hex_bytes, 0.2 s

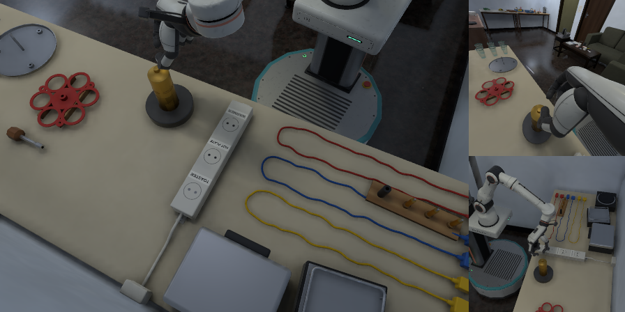R -214 631 576, -46 88 -11, -22 1 98, 11, tips 25 43 154, 25 90 156, 9 61 99, -14 59 85, -31 57 77. Camera 859, -4 90 42, 100 4 0

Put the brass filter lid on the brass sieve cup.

70A7F06B1800800800EA77F280C80A8008008007F381281F8008008007F380A7F8
